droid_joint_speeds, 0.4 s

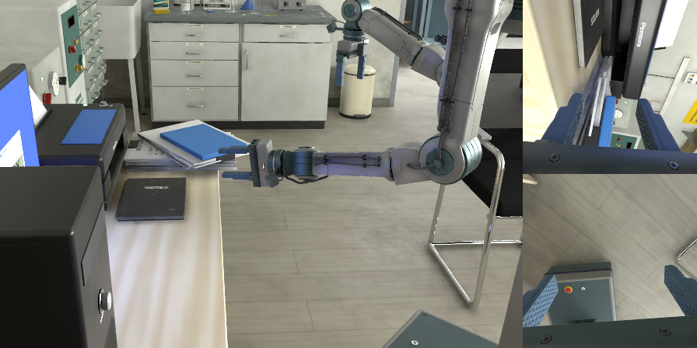R joints 25 0 90 0 -115 0, 599 -240 181, 0 0 -100, 0 -100 0, 110. L joints -2 0 77 73 25 23, 605 320 66, 91 40 -13, 11 7 99, 55. Torso joints 881. Camera -312 1298 630, 58 -71 -41, -77 -64 3

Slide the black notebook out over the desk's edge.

[0.00, 0.00, 0.00, 0.00, 0.00, 0.00, 0.00, 0.23, 0.16, 0.12, 1.54, 0.58, -1.20, 0.50, 0.000]
